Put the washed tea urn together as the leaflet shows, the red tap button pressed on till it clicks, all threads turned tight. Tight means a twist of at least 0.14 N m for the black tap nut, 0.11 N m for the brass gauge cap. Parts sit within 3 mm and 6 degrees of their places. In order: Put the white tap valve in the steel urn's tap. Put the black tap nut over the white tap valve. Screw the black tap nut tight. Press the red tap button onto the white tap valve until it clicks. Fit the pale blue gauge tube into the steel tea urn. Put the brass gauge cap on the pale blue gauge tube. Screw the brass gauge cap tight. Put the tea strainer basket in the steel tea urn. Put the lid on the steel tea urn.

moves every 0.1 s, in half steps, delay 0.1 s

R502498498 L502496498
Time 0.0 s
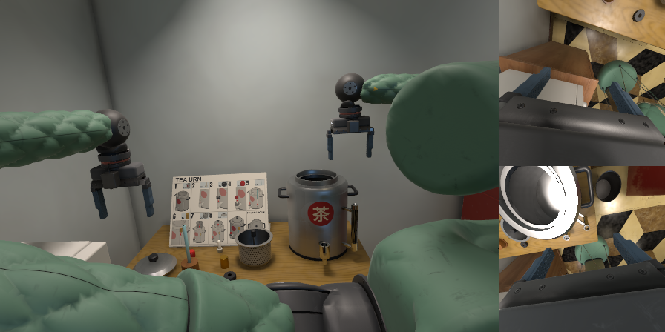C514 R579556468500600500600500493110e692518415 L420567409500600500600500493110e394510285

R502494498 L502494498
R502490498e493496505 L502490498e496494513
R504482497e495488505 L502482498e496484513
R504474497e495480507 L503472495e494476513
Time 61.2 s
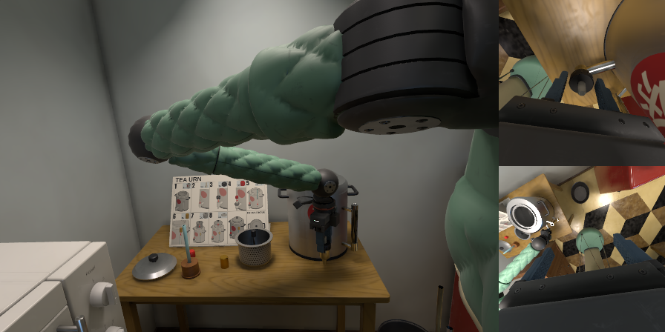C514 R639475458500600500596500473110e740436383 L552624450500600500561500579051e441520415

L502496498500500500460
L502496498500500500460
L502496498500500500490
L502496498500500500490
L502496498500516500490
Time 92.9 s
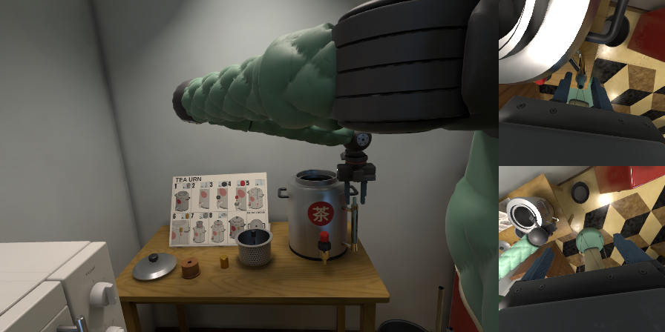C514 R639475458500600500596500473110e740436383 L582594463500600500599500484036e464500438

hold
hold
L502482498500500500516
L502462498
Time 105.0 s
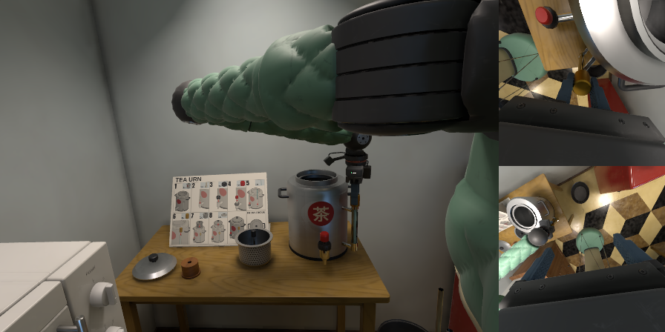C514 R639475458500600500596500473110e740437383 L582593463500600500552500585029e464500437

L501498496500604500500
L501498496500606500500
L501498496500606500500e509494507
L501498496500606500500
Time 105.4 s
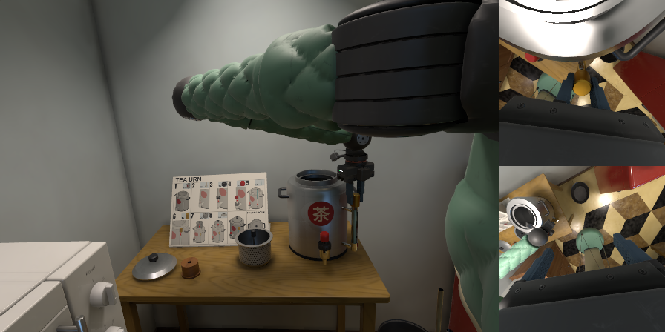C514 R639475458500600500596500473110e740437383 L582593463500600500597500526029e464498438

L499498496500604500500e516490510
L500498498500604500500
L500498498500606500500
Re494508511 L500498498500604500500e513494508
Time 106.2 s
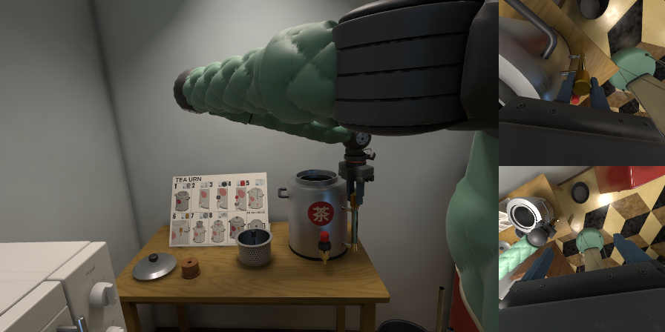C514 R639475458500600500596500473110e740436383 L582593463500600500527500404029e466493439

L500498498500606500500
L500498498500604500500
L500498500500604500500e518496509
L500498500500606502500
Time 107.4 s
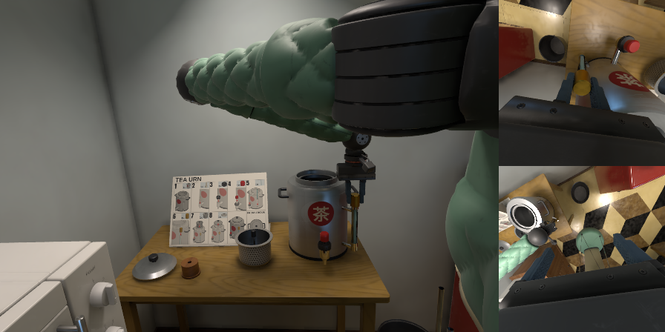C514 R639475458500600500596500473110e740436383 L582593463500600500401500517029e468488440

L502496498500500500500
hold
hold
hold
hold
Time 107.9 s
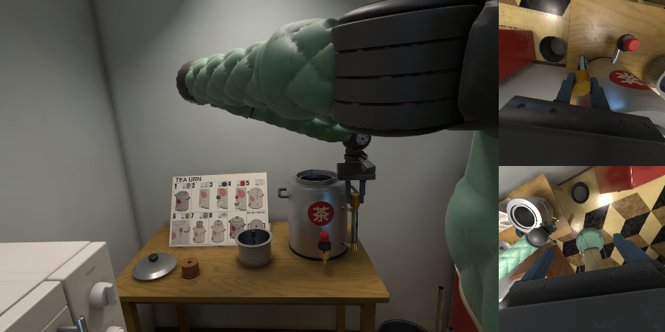C514 R639475458500600500596500473110e740436383 L582593463500600500402500518029e468488440

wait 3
L502496498500500500510
L502498498500498500500
L502498500502492500500
L502498500502472500500
L502498498500448500500
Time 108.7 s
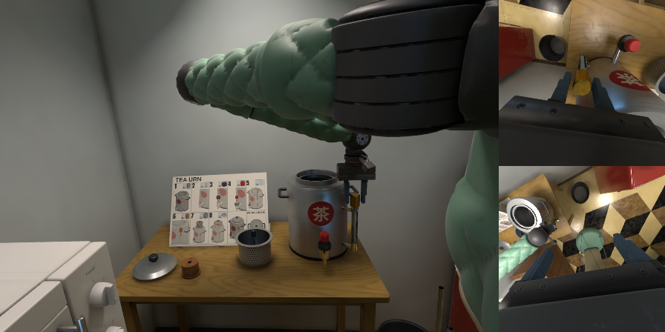C514 R639475458500600500596500473110e740436383 L582593464500600500401500513039e468488440

L499498496500424500500e507508505
L499496496500404500500
L502494498500396500500
L502498498500394500500e507514505
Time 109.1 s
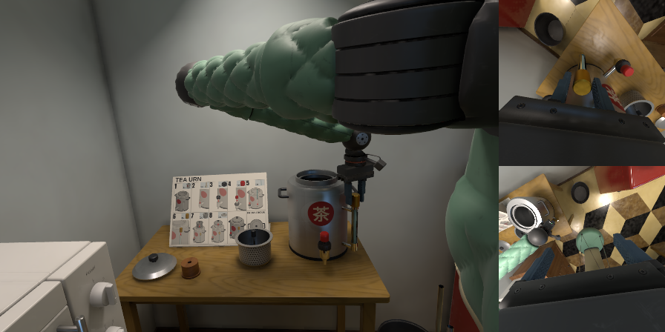C514 R639475458500600500596500473110e740436383 L582593463500600500411500455039e467489440

L502498498500396500500
L502496498500394500500
L501498496500396500500e509516505
L501498496500394500500
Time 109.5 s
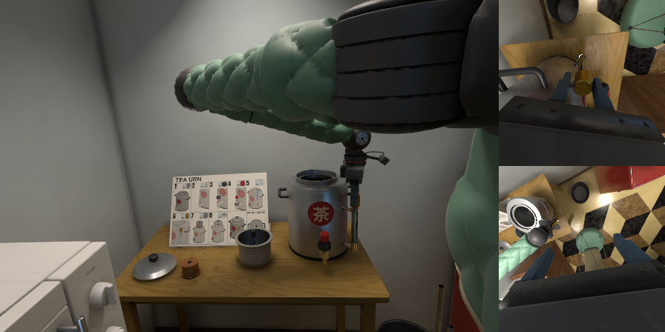C514 R639475458500600500596500473110e740436383 L582593464500600500467500406039e466492439

L502496498500394500500e507510505
L502496498500392500500
L502496498500396500500
L501500496500394500500e507518505
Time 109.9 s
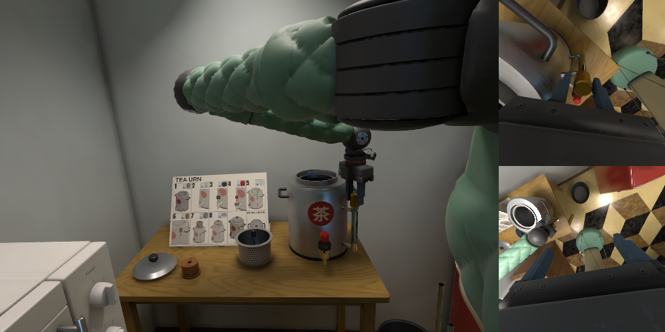C514 R639475458500600500596500473110e740436383 L582593463500600500543500410039e466493439

L502496498500396500500
L502496498500396500500e509514505
L502496498500396500500
L501498496500396500500e505514503
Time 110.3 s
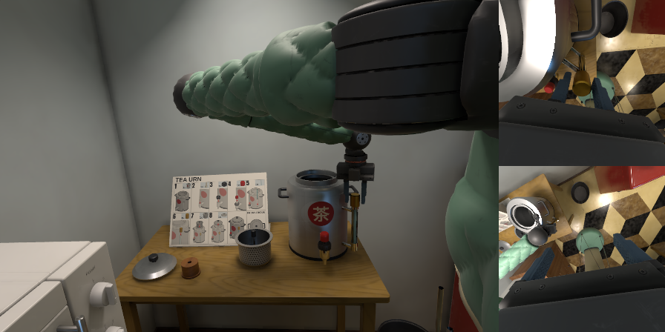C514 R639475458500600500596500473110e740436383 L582593464500600500594500465039e465496438

L499498496500396500500
L502496498500396500500e505512503
L502498498500396500500
L502496498500396500500
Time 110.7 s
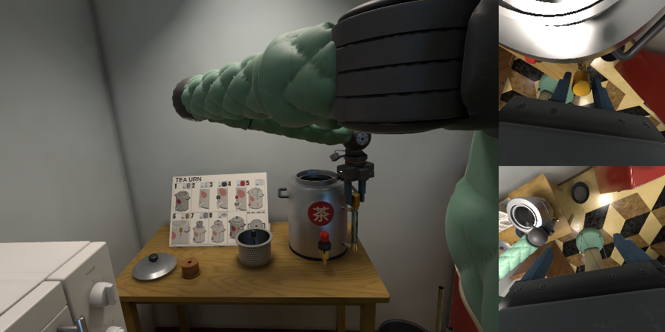C514 R639475458500600500596500473110e740436383 L582593463500600500591500541039e464498438

L500498498500394500500e507516503
L500498498500398500500
L501496496500418500500
L501496496500440500500e509510505
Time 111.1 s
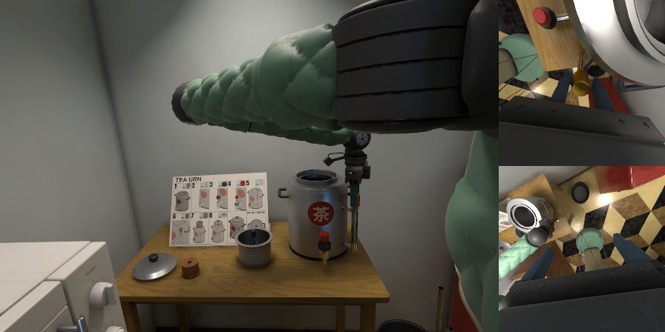C514 R639475458500600500596500473110e740436383 L581593464500600500539500592039e464501437

L502496498502468502500
hold
hold
hold
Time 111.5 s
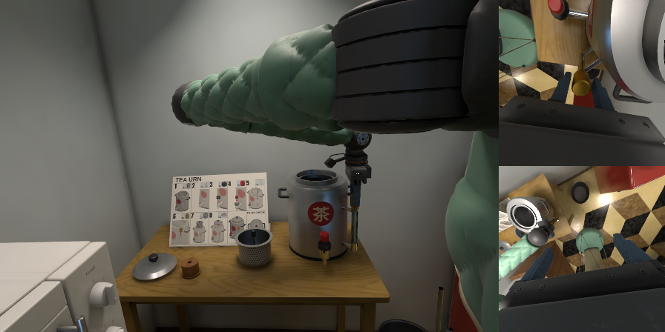C514 R639475458500600500596500473110e740436382 L582593463500600500519500598039e464502437

L502498498500500500461
hold
hold
hold
L502496500500506500500
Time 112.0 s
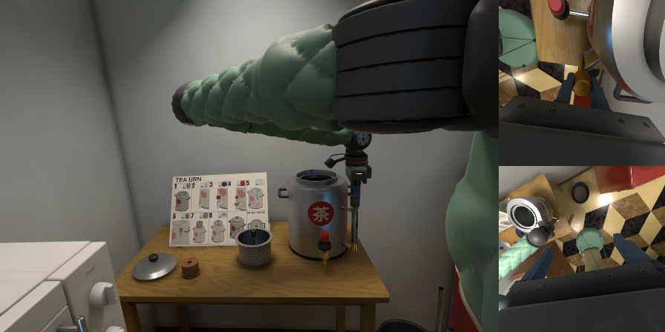C514 R639475458500600500596500473110e740436383 L582593463500600500519500598028e464502437

L502496500500528500500
L502496500500552500500
L502496500500578500500e511490508
L500496500500596500500
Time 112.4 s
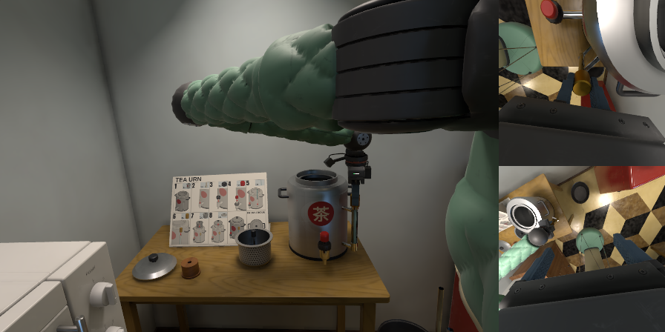C514 R639475458500600500596500473110e740436383 L582593463500600500538500593028e464502437

L502496500500606500500
L500496500500606500500e509492507
L502496500500608500500
L502496500500606500500e511490508
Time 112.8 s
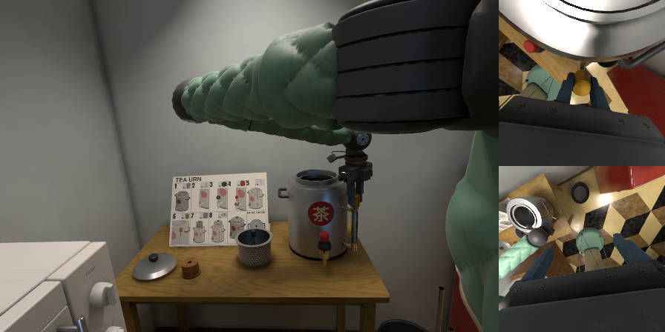C514 R639475458500600500596500473110e740436383 L582593463500600500590500543028e464499438

L502496500500606500500
L502496500500606500500e511490508
L502496500500606500500
L502496500500606500500e514490510
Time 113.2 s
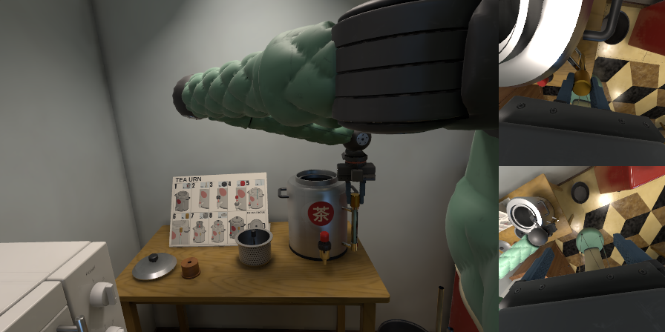C514 R639475458500600500596500473110e740436383 L582593463500600500595500468028e465497438

L502496500500606500500
L502496500500608500500
L502496500500608500500e513492508
L502496500500606500500
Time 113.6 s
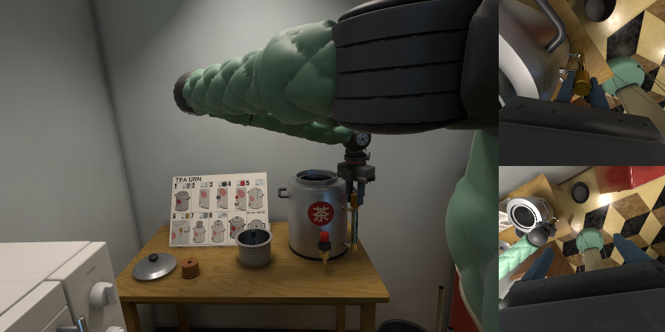C514 R639475458500600500596500473110e740436383 L582593463500600500545500411028e465495439

L502496500500608500500e516488510
L502496500500608500500
L502496500500606500500
L502496500500608500500e513492508
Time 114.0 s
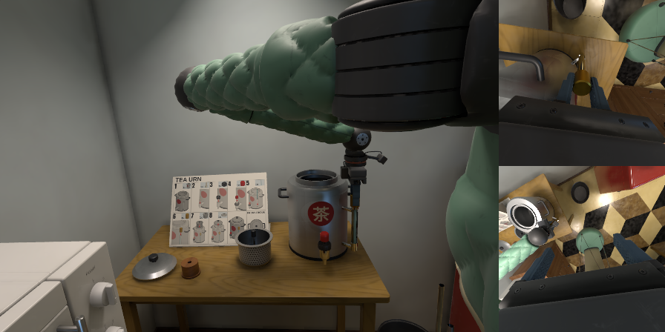C514 R639475458500600500596500473110e740436383 L582593463500600500471500404028e466492439

L502496500500608500500
L502496500500608500500e513492508
L502496500500606500500
L502496500500604500500e513494508
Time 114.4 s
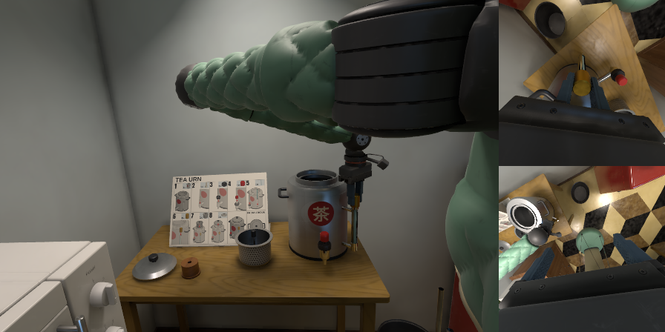C514 R639475458500600500596500473110e740436383 L582593463500600500412500452028e467490440

L502496500500584500500
L502496500502564500500
L502496500502534500500
L502496500500512500500
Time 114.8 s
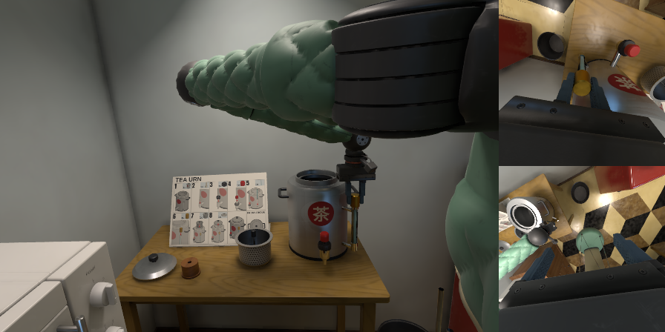C514 R639475458500600500596500473110e740437383 L582593463500600500401500512028e468489440

hold
hold
L502496498
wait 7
L502496498500500500511
hold
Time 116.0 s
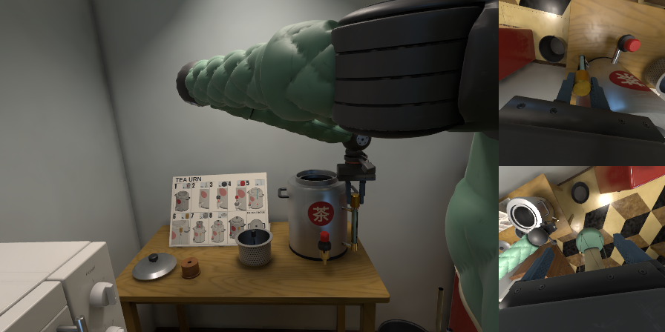C514 R639475458500600500596500473110e740437383 L582594463500600500401500517028e468489440

L502496500500494500500
L502496500500474500500
L501496496500448500500
L501496496502424500500e509512505
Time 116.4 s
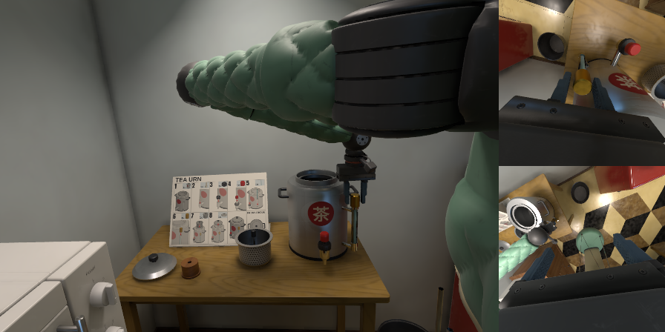C514 R639475458500600500596500473110e740437382 L582593464500600500400500504039e468489440

L500496498502406500500
L500498498500398500500e507510505
L502498498500394500500
L503498495500396500500
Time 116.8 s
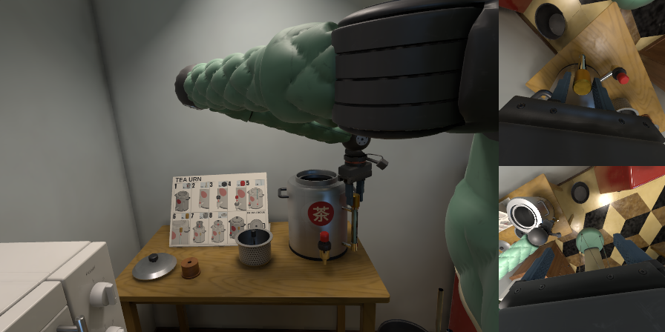C514 R639475458500600500596500473110e740437382 L582593464500600500420500440039e467491439

L501498496500392500500e505518503
L500496498500394500500
L502496498500394500500e507512505
L501498496500394500500
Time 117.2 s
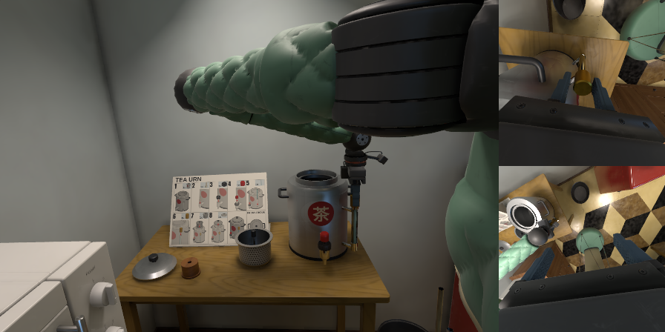C514 R639475458500600500596500473110e740437383 L581593463500600500486500401039e466493439

L502496498500394500500e509512505
L502498498500394500500
L502496498500394500500
L501498496500392500500e505516503
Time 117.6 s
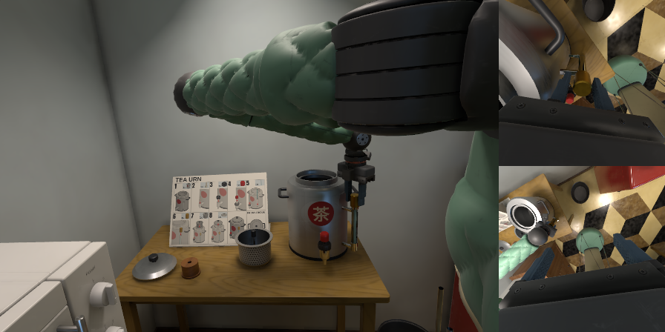C514 R639475458500600500596500473110e740436383 L582593463500600500559500419039e465495439

L499498496500394500500
L502496498500394500500e509514505
L502496498500394500500
L502496498500394500500e509512505
